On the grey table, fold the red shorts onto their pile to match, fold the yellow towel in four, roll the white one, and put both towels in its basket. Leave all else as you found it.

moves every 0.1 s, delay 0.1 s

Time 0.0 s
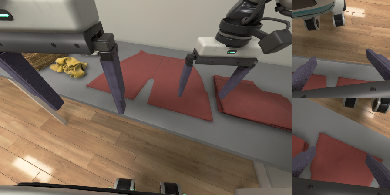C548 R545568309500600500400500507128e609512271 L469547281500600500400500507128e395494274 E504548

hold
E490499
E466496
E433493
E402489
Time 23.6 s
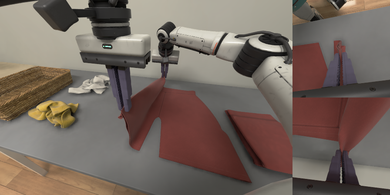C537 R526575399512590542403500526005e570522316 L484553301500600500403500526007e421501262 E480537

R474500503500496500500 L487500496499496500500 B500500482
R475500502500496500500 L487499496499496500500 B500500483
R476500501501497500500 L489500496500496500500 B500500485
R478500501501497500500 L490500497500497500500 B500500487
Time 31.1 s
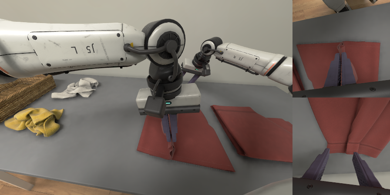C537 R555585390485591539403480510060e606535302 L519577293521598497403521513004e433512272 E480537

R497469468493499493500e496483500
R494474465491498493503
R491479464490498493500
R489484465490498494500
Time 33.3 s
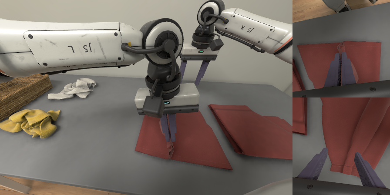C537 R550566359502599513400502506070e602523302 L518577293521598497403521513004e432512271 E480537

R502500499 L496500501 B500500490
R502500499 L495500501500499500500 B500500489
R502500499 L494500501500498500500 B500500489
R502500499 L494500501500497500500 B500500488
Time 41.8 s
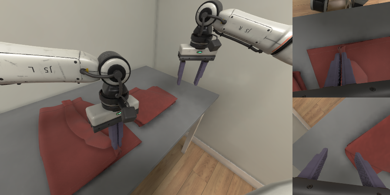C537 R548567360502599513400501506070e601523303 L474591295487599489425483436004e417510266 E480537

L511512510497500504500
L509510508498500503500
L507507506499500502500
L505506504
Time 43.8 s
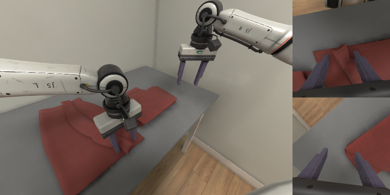C537 R548567360502599513400501506070e601523303 L480598300500600500424500435061e415514267 E480537

hold
hold
L500502499
L501504499500500500497
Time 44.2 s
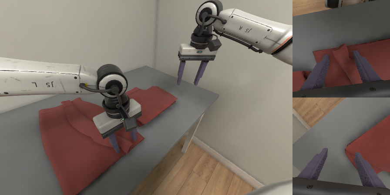C537 R548567360502599513400501506070e601523303 L480598300500600500424500435061e415514267 E480537

L502505499
L504505499
L506504502
L508502506500499500491
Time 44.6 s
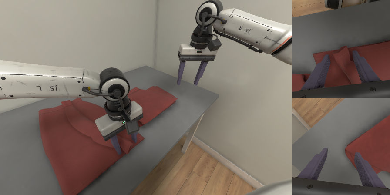C537 R548567360502599513400501506070e601523303 L481600300500600500424500435058e415514267 E480537

L509500508
L509500508500500500495
L508500509
L508500509500500500492
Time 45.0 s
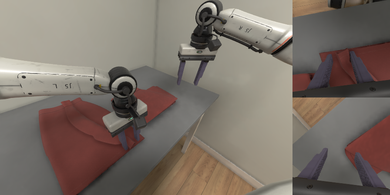C537 R548567360502599513400501506070e601523303 L485601303500600499425500434045e420516269 E480537

L508500508
L509500507500500500497
L508500507
L507500507501500500497
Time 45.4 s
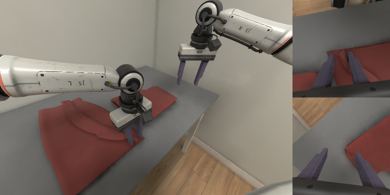C537 R548567360502599513400501506070e601523303 L489601307500600499425499434034e424517271 E480537

L506500507
L506500506500500500497
L504500504
L502500502
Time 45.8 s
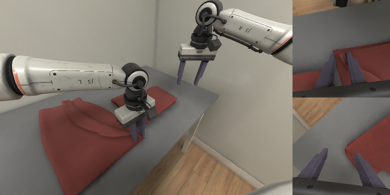C537 R548567360502599513400501506070e601523303 L491601310500600499425499434028e428518273 E480537

L501500501
L501500501
hold
L500500500500500500503
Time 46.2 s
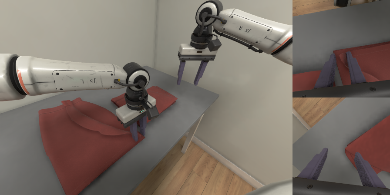C537 R548567360502599513400501506070e601523303 L492601310500600499425499434028e428518273 E480537

hold
hold
L497500502
L494500504
L491500507501501500500
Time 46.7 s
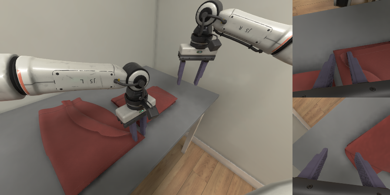C537 R548567360502599513400501506070e601523303 L491600310500600499425499434031e428518273 E480537

L489500508
L486500510
L484500512
L485500512
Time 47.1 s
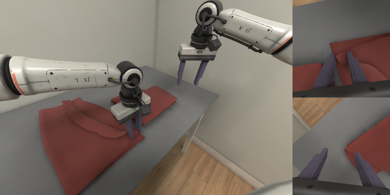C537 R548567360502599513400501506070e601523303 L486600314500600500424500435031e425519272 E480537

L485500512500500500506
L485500513
L485500514500500500511
L486500514
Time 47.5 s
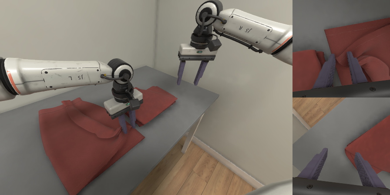C537 R548567360502599513400501506070e601523303 L479600320500600500424500435031e423521272 E480537

L486500513500500500515
L486500513
L485500514501500500504
L485500514
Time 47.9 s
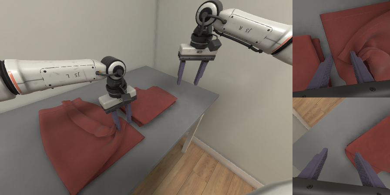C537 R548567360502599513400501506070e601523303 L473600326500600500424500435046e421523272 E480537

L485500513500500500505e500500500
L486500513
L486500513500500500505
L485501513
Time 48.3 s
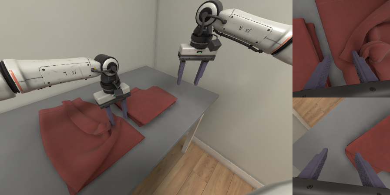C537 R548567360502599513400501506070e601523303 L466600332501600500424500435060e421524273 E480537

L485500513501500500504
L486500512
L486500511501500501503
L488500509
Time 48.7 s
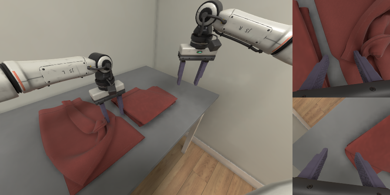C537 R548567360502599513400501506070e601523303 L460600337501600500424501435064e421526273 E480537

L491500507500500500500
L493500506
L495500505
hold
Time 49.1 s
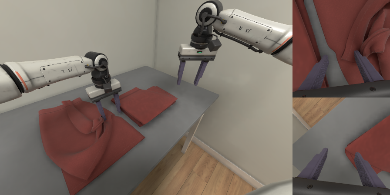C537 R548567360502599513400501506070e601523303 L455600340501600500424501435067e422527273 E480537

hold
hold
L499501500
L498501500500500501492
L498502499
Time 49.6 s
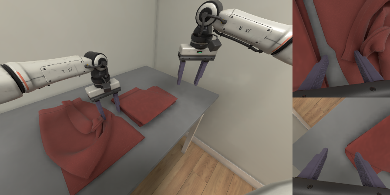C537 R548567360502599513400501506070e601523303 L455601341500600500424501435067e422527273 E480537

L497502499500500500482
L496501498
L496501497500500500477
L496500497
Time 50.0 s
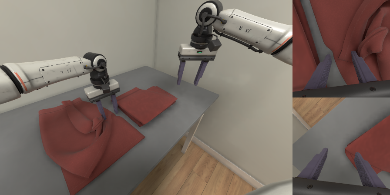C537 R548567360502599513400501506070e601523303 L454601340500600500424500435049e421527273 E480537

L496500497500500500490
L496501497
L496501497500500500490
L496500496
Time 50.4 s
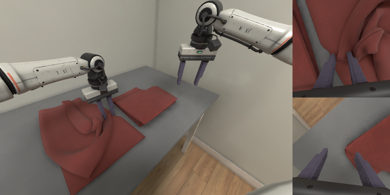C537 R548567360502599513400501506070e601523303 L452601339500600500424500435030e418527272 E480537

L496500496500500500490
L496501497
L497501497500500500495
L497501497500500500495
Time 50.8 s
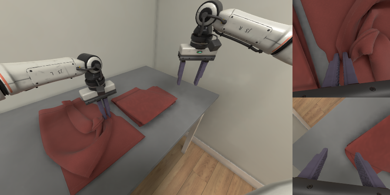C537 R548567360502599513400501506070e601523303 L450601338500600501424500435009e416526271 E480537

L497501498
L498501499
L498500499
L499500499499500500490
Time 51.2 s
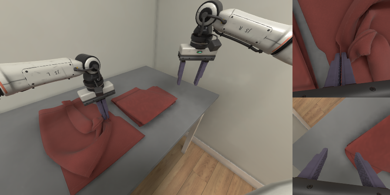C537 R548567360502599513400501506070e601523303 L449601337500600501424500435004e414526270 E480537

hold
L500501500
hold
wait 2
L501496500500501500500
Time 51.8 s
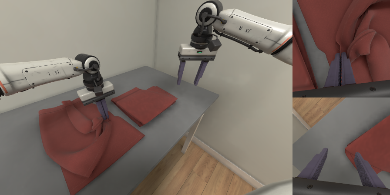C537 R548567360502599513400501506070e601523303 L449601336500600500424500435003e414526270 E480537

L503492499500502500500
L505487499500503500500
L507483499500504500500
L509480497500506500500
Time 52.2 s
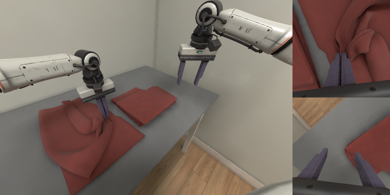C537 R548567360502599513400501506070e601523303 L450597336500600500422500437003e415524270 E480537

L512479495500508500500
L515481494500510500500
L518484493500512500500
L520487492500514500500
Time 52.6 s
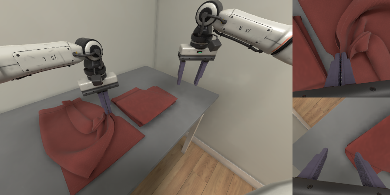C537 R548567360502599513400501506070e601523303 L456589334500600500414500449003e416520270 E480537

L520488490500515500500
L520491489500515500500
L521492489500515500500
L522494489499515500500e508493499
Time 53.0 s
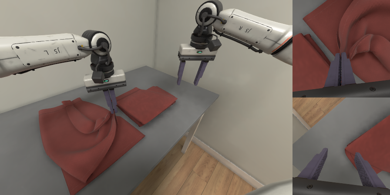C537 R548567360502599513400501506070e601523303 L465584329500600501405500469003e419517270 E480537

L522495488499515500500
L521498487500516500500
L521500486500516499500
L521502486500516499500
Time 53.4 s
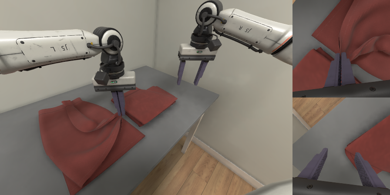C537 R548567360502599513400501506070e601523303 L475582324500600500400500493003e422515270 E480537

L520504486500516500500
L518506486500514500500
L516506486499513500500
L513507488499511499500
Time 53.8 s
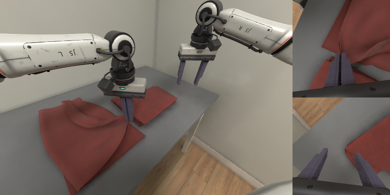C537 R548567360502599513400501506070e601523303 L483584317500600500401500516003e424515271 E480537

L510507490500509499500
L507505492500507500500
L506503495500505500500
hold
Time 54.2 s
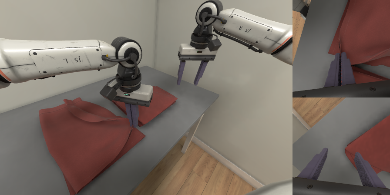C537 R548567360502599513400501506070e601523303 L487586313500600500404500528003e425516271 E480537

L501500499
hold
L500500500
hold
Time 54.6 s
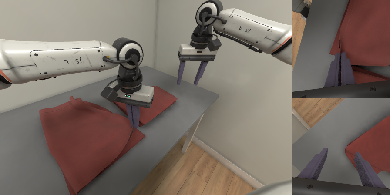C537 R548567360502599513400501506070e601523303 L488587313500600500404500529003e425517271 E480537

hold
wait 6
L500502500500502500500
L501505500500504500500
L502509499500505500500
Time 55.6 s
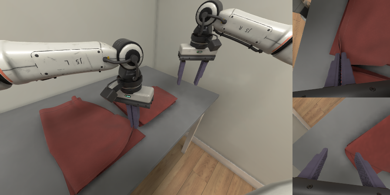C537 R548567360502599513400501506070e601523303 L488587313500600500405500531003e425517271 E480537

L503511498500506500500
L503513498500507500500
L504514498501508501500
L504513498502507502500
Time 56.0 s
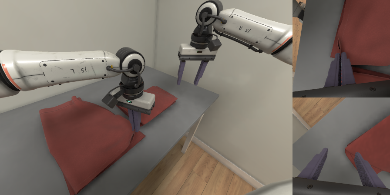C537 R548567360502599513400501506070e601523303 L489593312500600500408500540003e425519272 E480537

L504511497504506504500
L503509498505505505500
L502506499506503505500
L502504499505502503500
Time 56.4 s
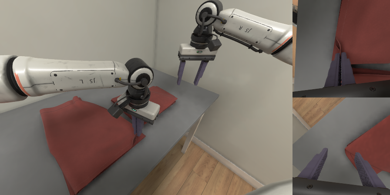C537 R548567360502599513400501506070e601523303 L491597311494600507412491547003e428520273 E480537

L502502500503502502500
L501501500
L500501500500500501500
hold
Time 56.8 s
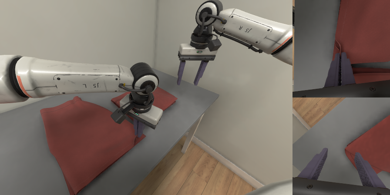C537 R548567360502599513400501506070e601523303 L491598311491599511414487548003e430519273 E480537

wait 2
L501500499500500500510
L501499498500500500526
L502497497
L503495496500500499538e501494498
